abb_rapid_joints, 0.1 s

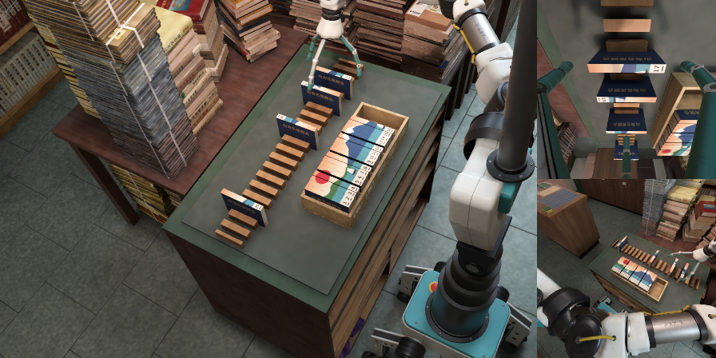R joints 107 55 -116 59 -58 79 28, 654 -381 136, 1 29 -96, -87 48 14, 175, tips 0 -109 191, 95 55 191, -95 55 192. Torso joints 274. Base. Camera -18 717 1397, 40 -42 -81, -84 -52 -15
MoveAbsJ [107.5,54.7,-116.2,58.7,-58.4,79.1,27.8], vmax, fine, tool0;
g_MoveTo 174.9;
Set_thumb [0.0,-109.4,191.0];
Set_index [95.0,55.0,191.0];
Set_middle [-95.0,55.0,191.5];
Set_torso [274.0];
Set_base [0.0,0.0,0.0];

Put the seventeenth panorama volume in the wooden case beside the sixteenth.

MoveAbsJ [106.4,54.6,-116.2,58.4,-58.3,78.2,27.3], vmax, fine, tool0;
Set_thumb [0.0,-102.3,196.0];
Set_index [88.0,51.0,196.0];
Set_middle [-87.0,50.0,197.5];
Set_base [-0.1,-0.1,0.0];
